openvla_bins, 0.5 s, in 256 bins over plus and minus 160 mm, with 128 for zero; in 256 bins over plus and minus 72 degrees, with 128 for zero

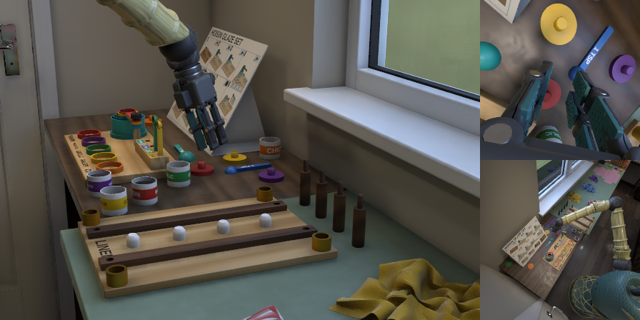R -66 -47 1559, 30 91 27, 68 -1 -73, 29. Base. Camera 497, 0 -95 -30

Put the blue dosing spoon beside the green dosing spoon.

184 131 126 170 159 108 67 128 128 128
